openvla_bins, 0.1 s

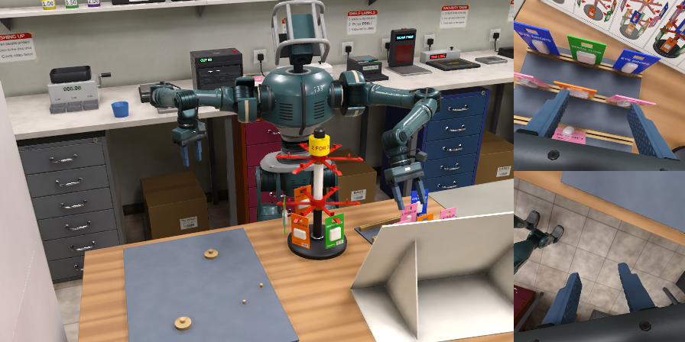R -219 -38 1662, 4 90 43, -65 35 -68, 46. L 484 101 1532, 24 97 -8, -92 20 -34, 73. Base. Camera 907, -3 -91 -42

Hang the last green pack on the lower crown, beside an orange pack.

128 128 128 128 128 128 107 140 134 116 128 128 128 169 128 128 128
